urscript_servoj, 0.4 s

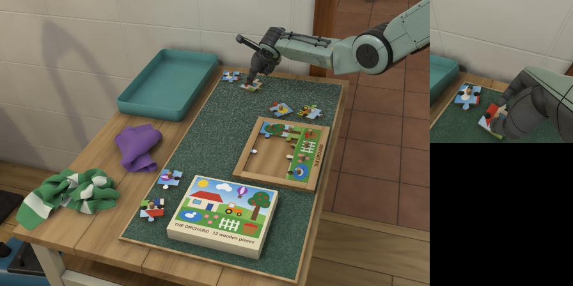R joints -3 36 44 -33 -48 89, 839 -21 876, 37 20 -91, 47 -88 0, 16, tips 19 31 149, 20 81 150, 8 52 90, -13 48 79. Torso joints 760. Camera -191 860 1674, 64 -44 -62, -60 -80 -6
servoj([-0.0548, 0.6358, 0.7644, -0.5730, -0.8310, 1.5463])
rq_move(220)
set_thumb([0.019, 0.031, 0.149])
set_index([0.020, 0.081, 0.150])
set_middle([0.008, 0.052, 0.090])
set_ring([-0.013, 0.048, 0.079])
set_torso([0.760])

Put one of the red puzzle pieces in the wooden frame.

servoj([-0.0585, 0.6565, 0.6818, -0.6078, -0.7818, 1.5976])
rq_move(245)
set_thumb([0.020, 0.039, 0.149])
set_index([0.022, 0.071, 0.150])
set_middle([0.008, 0.052, 0.089])
